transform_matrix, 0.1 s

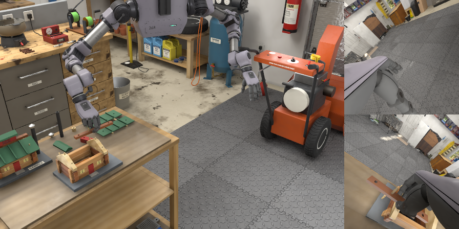R 466 -481 916, 0 1 -100, 91 41 0, 12, tips 15 34 123, 22 61 125, 5 61 125, -12 42 56, -28 39 51. L 302 443 849, 0 0 -100, -100 0 0, 96, tips 15 12 123, 26 -105 124, 5 -106 125, -16 -106 122, -40 -102 103. Base. Camera 1870 -610 1755, -82 30 -49, 35 94 -1
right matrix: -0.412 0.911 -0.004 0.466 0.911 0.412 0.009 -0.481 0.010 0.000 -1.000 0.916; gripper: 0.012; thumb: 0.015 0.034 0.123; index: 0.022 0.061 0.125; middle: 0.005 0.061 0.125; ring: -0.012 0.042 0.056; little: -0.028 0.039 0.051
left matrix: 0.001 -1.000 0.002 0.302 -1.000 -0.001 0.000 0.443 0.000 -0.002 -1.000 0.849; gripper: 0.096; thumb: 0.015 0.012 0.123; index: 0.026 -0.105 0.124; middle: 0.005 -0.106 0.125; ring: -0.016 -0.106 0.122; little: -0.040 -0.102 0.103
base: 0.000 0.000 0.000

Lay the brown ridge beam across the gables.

right matrix: -0.436 0.900 0.003 0.505 0.900 0.436 0.000 -0.516 -0.001 0.003 -1.000 0.923; gripper: 0.000; thumb: 0.020 0.069 0.105; index: 0.020 0.041 0.117; middle: 0.005 0.043 0.116; little: -0.027 0.039 0.052
left matrix: 0.001 -1.000 0.002 0.302 -1.000 -0.001 -0.001 0.443 0.001 -0.002 -1.000 0.849
